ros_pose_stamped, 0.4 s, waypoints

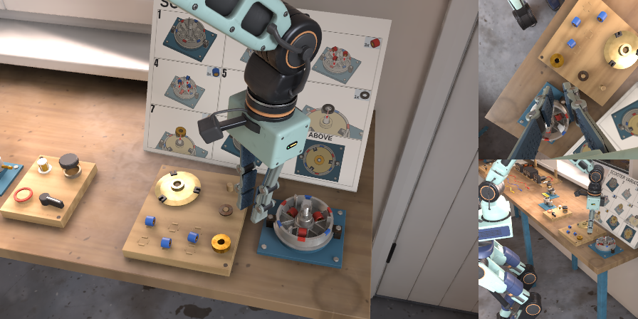R 482 -146 859, -9 7 -99, 29 96 4, 21. Camera 86 -389 1415, 59 40 -71, 55 -84 -1
pose: {position: {x: 0.4819, y: -0.1459, z: 0.8592}, orientation: {x: -0.146, y: -0.988, z: -0.030, w: 0.049}}
gripper: {position: 0.0208}

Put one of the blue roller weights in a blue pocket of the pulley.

pose: {position: {x: 0.4150, y: -0.0823, z: 0.8461}, orientation: {x: 0.048, y: -0.999, z: -0.009, w: 0.009}}
